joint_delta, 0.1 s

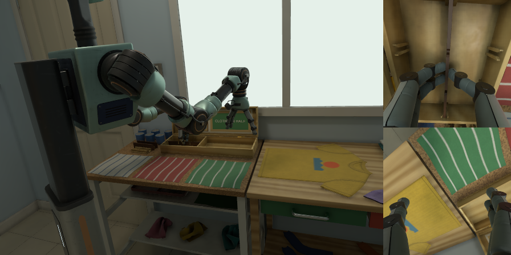R joints 44 -14 71 -11 -116 -85, 607 -130 205, 0 0 -100, 0 100 0, 126, tips 0 -75 146, 12 74 147, -12 74 147. L joints 35 8 59 7 -94 26, 596 306 46, 0 0 -100, -87 -50 0, 1, tips 0 9 145, 12 -9 146, -12 -9 146. Torso joints 784. Base. Camera -257 -913 599, 57 76 -30, 77 -62 -10

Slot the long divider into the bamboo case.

R500500499500500500500 L500500499500501500503t500502500i500497500m500497500 B500500500
